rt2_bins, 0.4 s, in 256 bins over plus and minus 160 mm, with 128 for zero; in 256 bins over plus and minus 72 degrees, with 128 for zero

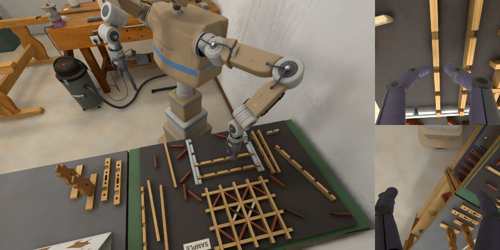R 346 -24 338, 0 0 -100, 0 100 0, 126, tips 0 -74 146, 0 74 147. L 146 540 81, 3 3 -100, 48 88 4, 21, tips 0 19 146, 0 -19 146. Base. Camera 562 733 881, -37 -48 -79, -76 65 -4

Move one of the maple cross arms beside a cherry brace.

0 128 128 128 128 128 128 0 128 128 128 128 128 128 128 127 129 128 128 128 211 128 128 128 128 128 128 107 141 128
